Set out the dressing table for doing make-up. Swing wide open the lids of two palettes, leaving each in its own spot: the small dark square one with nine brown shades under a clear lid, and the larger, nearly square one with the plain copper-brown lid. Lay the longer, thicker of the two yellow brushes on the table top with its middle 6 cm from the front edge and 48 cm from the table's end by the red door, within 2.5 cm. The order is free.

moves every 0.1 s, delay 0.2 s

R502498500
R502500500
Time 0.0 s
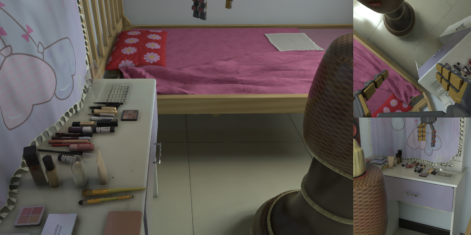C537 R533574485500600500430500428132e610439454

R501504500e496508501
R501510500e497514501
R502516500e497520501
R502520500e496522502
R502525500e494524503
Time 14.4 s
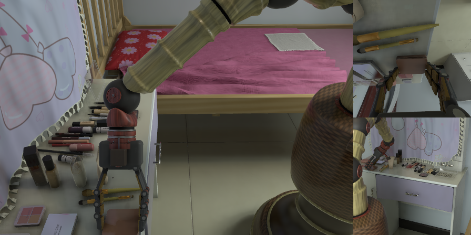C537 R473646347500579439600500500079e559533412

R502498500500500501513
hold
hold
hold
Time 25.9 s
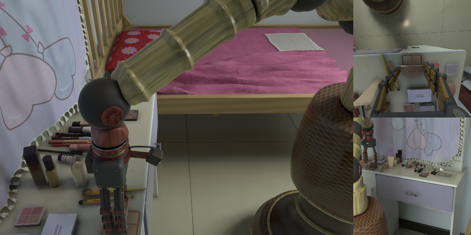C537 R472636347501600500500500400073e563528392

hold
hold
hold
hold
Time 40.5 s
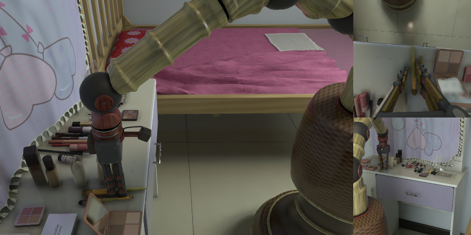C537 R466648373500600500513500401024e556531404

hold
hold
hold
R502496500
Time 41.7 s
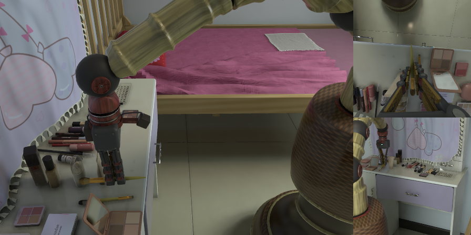C537 R466637373500600500513500401010e559526405

hold
R501488501
R501476501
R502463502
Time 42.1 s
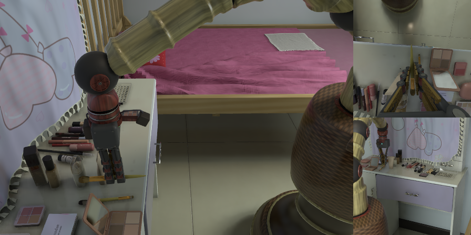C537 R466636373500600500513500401010e559526405

R503458505500498500500
R503464517500493500500
R504477530500487500500
R505490542500481499500
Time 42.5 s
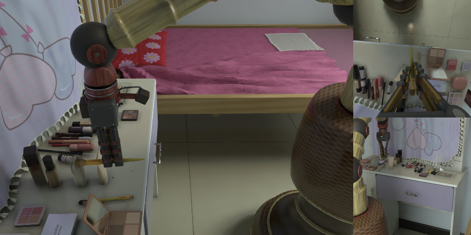C537 R466621375499600500515500401010e562520406

R504497547501477499500
R504502548501475500500
R504506546501476500500
R505515541500480500500
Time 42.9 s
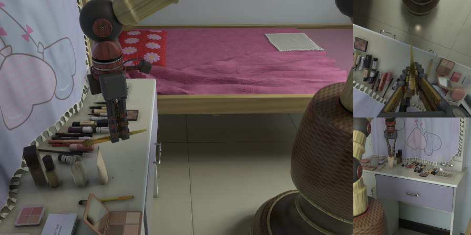C537 R467618393500600500544500410010e564513415

R504526536500484500500
R503533531501487500500
R502536527501489500500
R502533518501492501500
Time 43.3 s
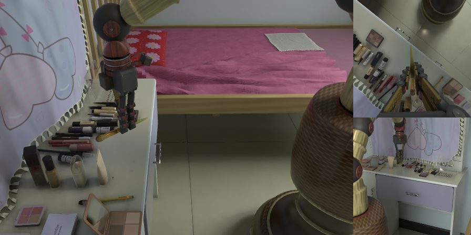C537 R468627411500600499567499426010e564512424

R502530511500496501500
R502525504
R502519501
R501511500
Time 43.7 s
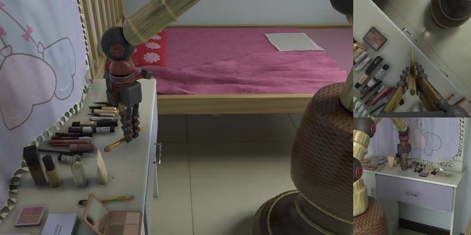C537 R468642418500600500574500433010e560518427

R502505500
hold
hold
R501498500
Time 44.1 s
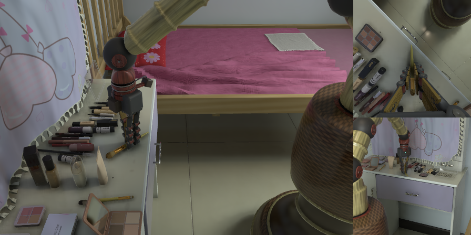C537 R469647418500600500574500433010e558521427

hold
hold
hold
R501498500500500500519
hold
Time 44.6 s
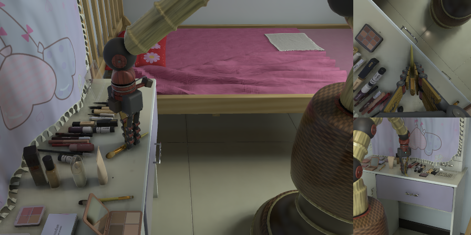C537 R468647418500600500574500433010e558521427

hold
hold
hold
hold
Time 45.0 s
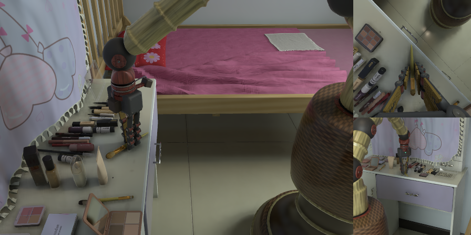C537 R468648418500600500574500433021e558521427

R502498499
hold
R502494500
R501488500
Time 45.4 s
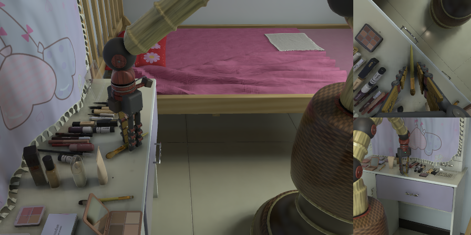C537 R468647418500600500574500433030e558521427

R501477500
R502467500
R502469500
R502484500
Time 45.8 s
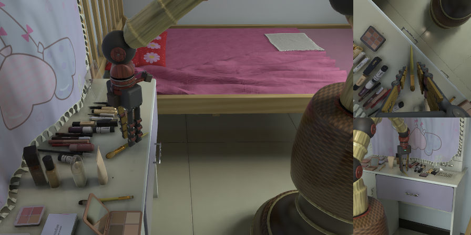C537 R468641418500600500574500433030e559519427

hold
R500499500
hold
R501496505500503500540
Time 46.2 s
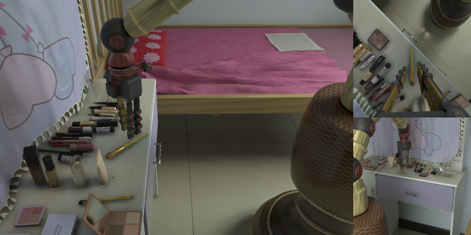C537 R469636418500600500574500433030e561515427

R499496513500508500500
R496495524500514501500
R493494535500522501500
R492492542500527500500
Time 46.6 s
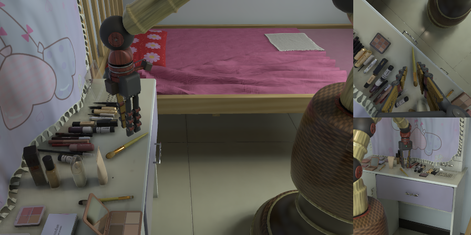C537 R468635421500600500569500427031e561515429

R492492545500528500500
R493493544500528500500
R493493543501528500500
R493493538501524500500
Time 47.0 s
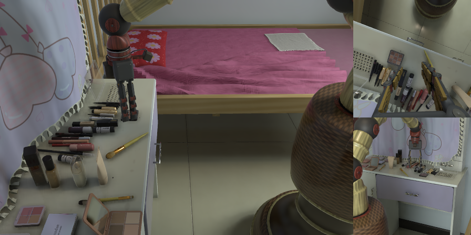C537 R463633440500600500535500406062e560517437

R495495528500518501500
R498495517500511501500
hold
hold
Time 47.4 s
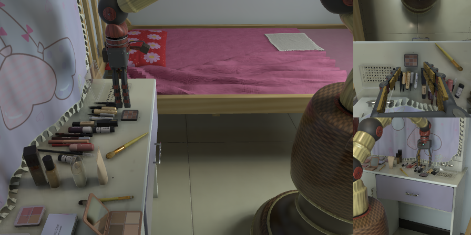C537 R460631454500600499503499400070e558520445

hold
hold
R503503500500500500470
R505508500
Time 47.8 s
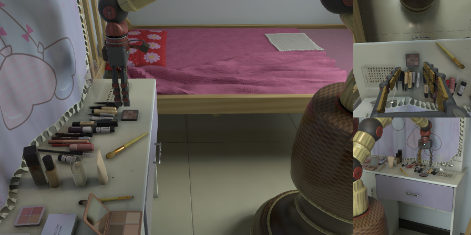C537 R460631455500600500501500400070e558520446

R507514499500501500500
R508518499
R507520499
R506517500
